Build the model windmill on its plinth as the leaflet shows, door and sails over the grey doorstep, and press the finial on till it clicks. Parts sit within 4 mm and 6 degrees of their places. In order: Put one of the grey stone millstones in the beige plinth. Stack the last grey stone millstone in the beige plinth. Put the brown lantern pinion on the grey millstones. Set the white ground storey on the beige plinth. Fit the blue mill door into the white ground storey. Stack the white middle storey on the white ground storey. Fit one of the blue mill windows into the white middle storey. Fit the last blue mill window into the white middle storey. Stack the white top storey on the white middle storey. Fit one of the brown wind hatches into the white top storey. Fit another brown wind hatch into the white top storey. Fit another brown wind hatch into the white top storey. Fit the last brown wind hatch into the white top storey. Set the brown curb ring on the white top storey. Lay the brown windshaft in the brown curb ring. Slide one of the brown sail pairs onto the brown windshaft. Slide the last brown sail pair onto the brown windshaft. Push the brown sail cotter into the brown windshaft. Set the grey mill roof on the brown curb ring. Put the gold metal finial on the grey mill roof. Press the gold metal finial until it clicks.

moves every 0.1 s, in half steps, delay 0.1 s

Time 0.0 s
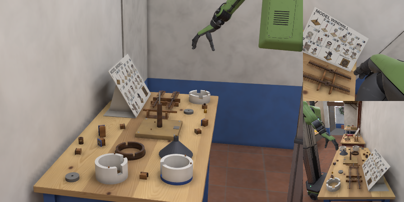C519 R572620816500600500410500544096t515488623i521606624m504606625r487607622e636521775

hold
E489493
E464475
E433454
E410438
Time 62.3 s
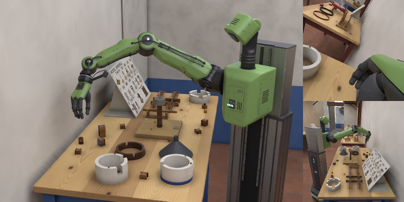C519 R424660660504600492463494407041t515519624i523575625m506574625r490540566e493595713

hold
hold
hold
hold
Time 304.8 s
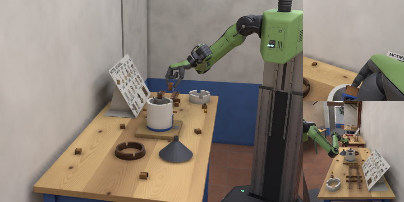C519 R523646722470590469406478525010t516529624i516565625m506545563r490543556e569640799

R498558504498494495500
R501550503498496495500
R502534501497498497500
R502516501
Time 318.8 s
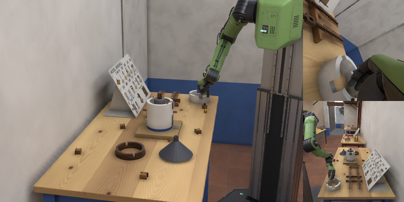C519 R580694827527589537450480584032t515523624i524571625m506571625r490540566e610607835

R500524500
R500514500499500498500
R500506500
hold
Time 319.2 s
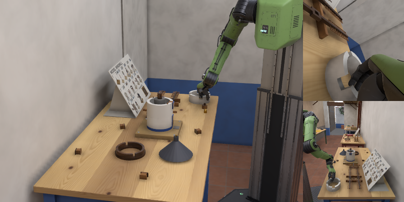C519 R580698828529589535451482585032t515523624i524571625m506571625r490540566e612610833

hold
Rt500504500i500496500m500495500
Rt500505500i500495500
Ri500495500m500494500
Rt500504500i500495500m500494500
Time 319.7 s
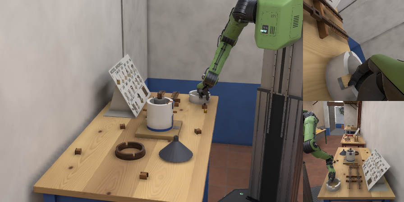C519 R580698828529589535451482585025t515527624i524567625m506566626r490540566e612610833

Rt500504500i500495500m500494500
Ri500495500m500494500
Rt500504500i500495500m500497500
Rt500504500i500495500m500500499
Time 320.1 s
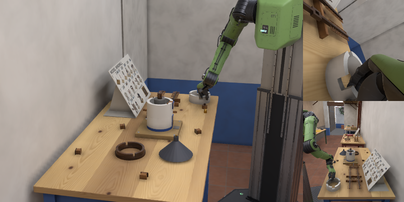C519 R580698828529589535451482585015t515531624i524561626m507560626r490540566e612610833

Rt500502500i500495500
Ri500499499m500497499
Rt500508497i499495498m499494498r500500499
Rt501516495i498492497m499491497r500500497
Rt502520493i498490497m499490496
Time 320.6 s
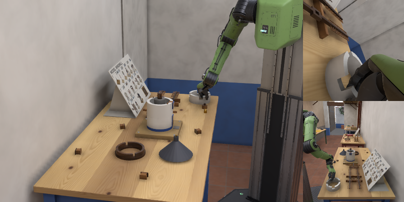C519 R580698828529589535451482585011t515532624i524558625m506559625r490540566e612610833

Rr500500497
Rt503520493m500490496r500500497
Ri498491496
Rr500500497
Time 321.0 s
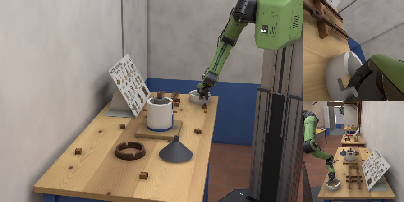C519 R580698828529589535451483585009t515533624i523557626m507558625r490540562e612610833

hold
R501490498r500501497e500490500
R501476498e500476500
R500466500e500466500
R499470502t502519493r500501498e500468500
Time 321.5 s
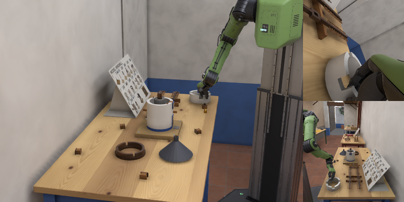C519 R580696827529589535451483585009t515534624i523558625m507559626r490541558e612608833

R500484500e501482498
hold
hold
R500498500
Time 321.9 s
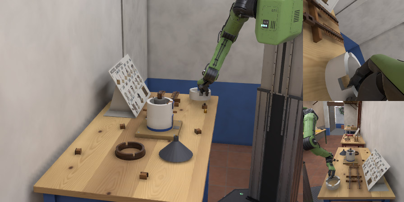C519 R580692827529589535451483585009t515534624i523558625m507559626r490542556e612604833

hold
R498496499
R481488501501496502500
R460480503503488505500i499490497m499489495r500501500
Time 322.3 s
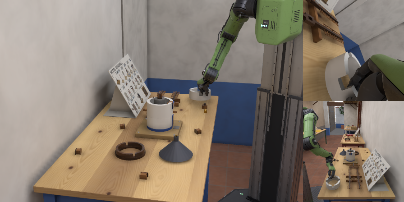C519 R579692827529589535451482585009t515534624i523558625m507559626r490542556e612604833

R435468502503480505500
R418462497503472505500
R408460486501468504500
R405460477499466504500
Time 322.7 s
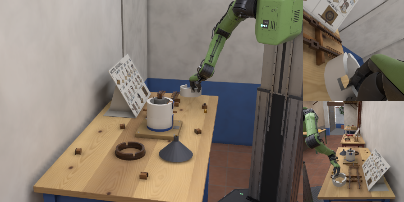C519 R564685827519590540438480576009t515534624i524558626m507559626r490543556e603599835

R405462469499464504500
R407464461497462503500t502518494m498488494
R413466455495462503500
R419468450496462501500
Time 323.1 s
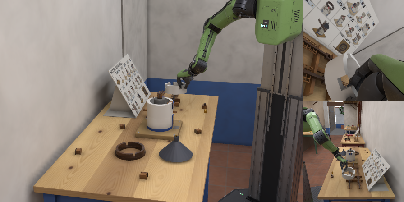C519 R544678819507591541420480557009t515534624i524558626m507559626r490543556e589592835

R424470447496464501500
R427472444496464501500
R430472439494462500500
R433472437494462500500
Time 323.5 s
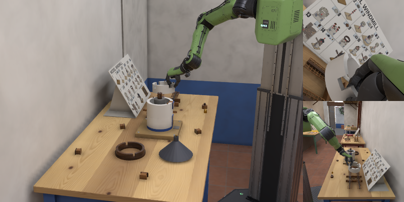C519 R527672807496592539408482534009t515534624i524558626m506559626r490543556e577586833

R439470437496462501500
R441470436496464501500
R446472433496464501500
R450470434498462499500
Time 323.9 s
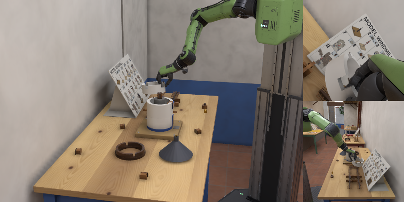C519 R514667793486593533402483508009t515534624i524558626m506559626r490543556e568580830

R454468435498462501500
R456468434498462501500
R458470434498462501500
R462470435498462501500
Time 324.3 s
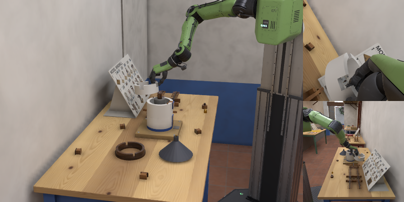C519 R505661778478594526404483480009t515534624i524558626m506559626r490543556e561575826

R466468436499462502500
R469466439499464504500
R473468440499464504500
R477470443499462502500
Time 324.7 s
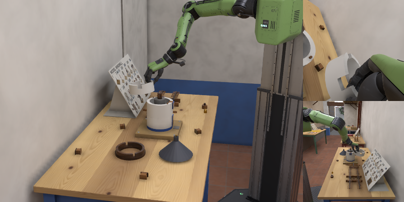C519 R498654765470594519413482454009t515534624i524558626m506559626r490543556e556569823

R480472446499462502500
R483472449501462504500
R486472452501464504500
R490474456501464504500
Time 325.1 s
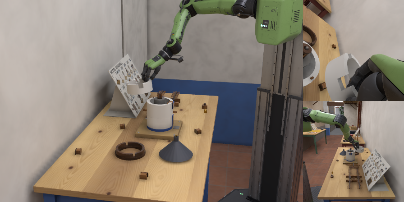C519 R494648753464593511430481432009t515534624i524558626m506559626r490543556e552564819

R493476459501462504500
R498480462501462504500
R501482467501462504500
R502482471501464504500
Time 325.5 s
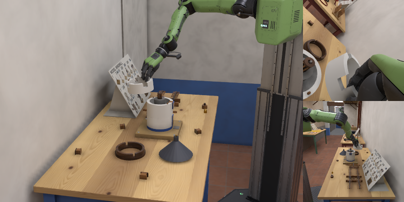C519 R492644744460592501452480415009t515534624i524558626m506559626r490543556e550560817

R505486474501464504500
R508490477501462504500
R511492482499462504500
R512494487499464504500
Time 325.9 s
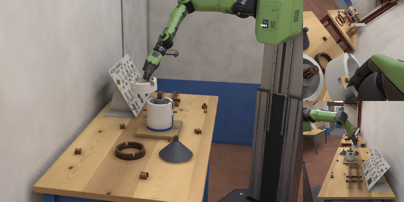C519 R494641739458590491478480404009t515534624i524558626m506559626r490543556e549558816

R517498492499464504500
R520500497498462506500
R522504502498462506500
R525506507497464503500
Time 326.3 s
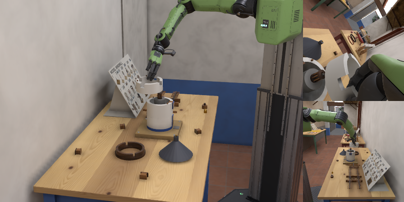C519 R497641737459589478506479402009t515534624i524558626m506559626r490543556e549558816

R526508511497466503500
R525508513497470503500
R521508512496478501500
R518506511496484499500
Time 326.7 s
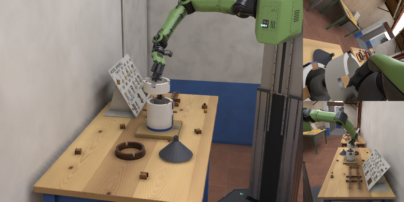C519 R503642739463587467530477407009t515534624i524558626m506559626r490543556e549559817

R510502507498492499500
Rt503518494i498490496m499488493
R501498498500500500500
hold
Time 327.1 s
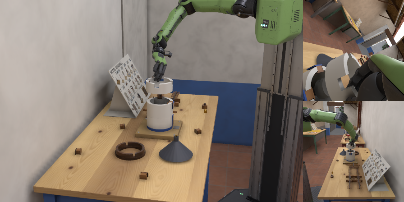C519 R504643740466587464534476409009t515533624i523558626m506558625r490543556e550560817

hold
hold
R500504500
R500516500e500518500
R500532500e502534501
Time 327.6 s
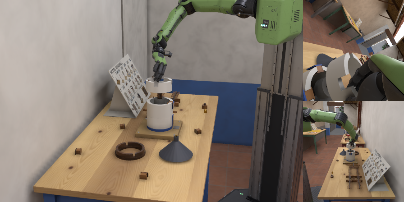C519 R504643740465587464534476409009t516533624i523557625m506558625r490543556e550560817

R500542500e501544502
R501544498e502546501
R501536498t501518494m500489495e500540500
R501520498e500524500
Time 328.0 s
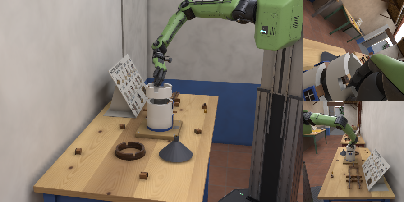C519 R504652740465587464534476409009t516533624i523557625m506558625r490543556e550568817

hold
hold
hold
hold
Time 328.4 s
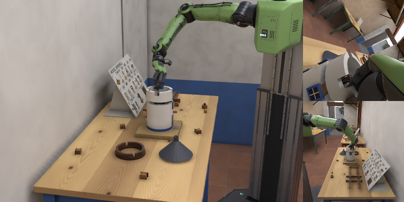C519 R504654740465587464534476409009t515533624i523557625m506558625r490543556e550571817

hold
R500498500501500498500
R500494500502498494500
R501494498502498494500
R501496498501500496500
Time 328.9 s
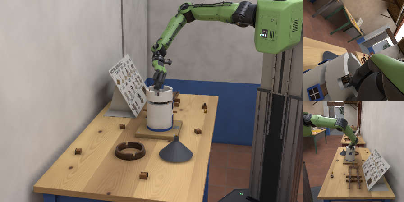C519 R504654740467588465534476409009t515533624i523557625m506558625r490543556e549570817

R500496500501500496500
R502496501
hold
hold
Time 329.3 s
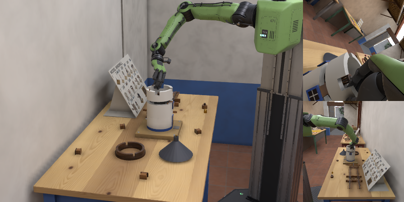C519 R504653740470589465534476409009t515533624i523557625m506558625r490543556e548569816

R500500500
R500504500
R502508501
hold
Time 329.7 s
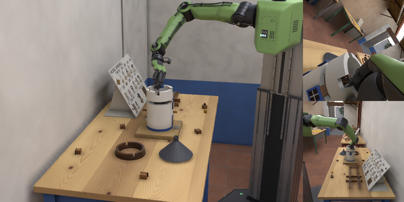C519 R505654740469589466534476409009t515533624i523557625m506558625r490543556e548569816

R500502500
hold
hold
R501498498
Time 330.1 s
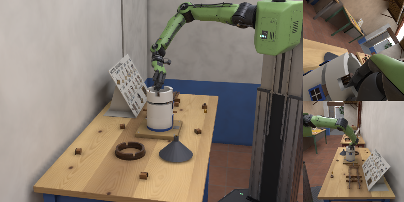C519 R505655740470589466534476409009t515533624i523557625m506558625r490543556e548570816

hold
R502500501499500502500
hold
hold
hold
